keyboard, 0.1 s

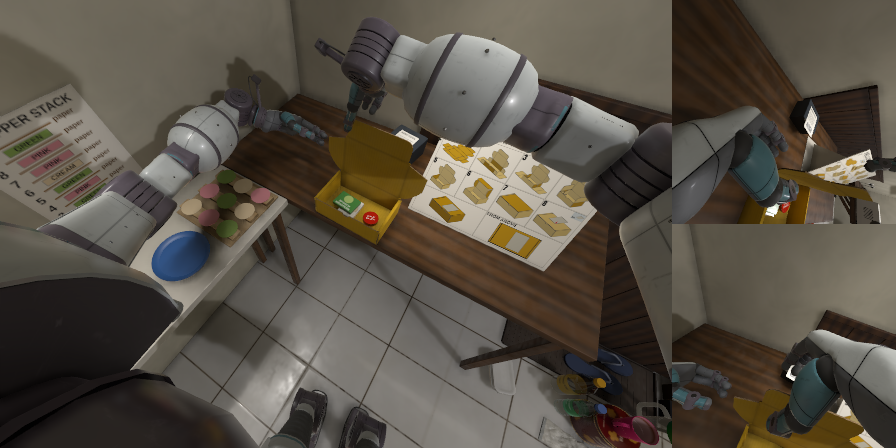R 61 438 627, -21 97 14, 56 0 83, 80, tips 21 8 153, 30 108 155, 6 108 155. L -64 564 697, 81 5 -59, -42 -64 -64, 52, tips 22 -22 153, 30 -94 154, 6 -95 154. Base. Camera 1521, 0 84 54, 100 0 0

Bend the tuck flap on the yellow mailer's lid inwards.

-
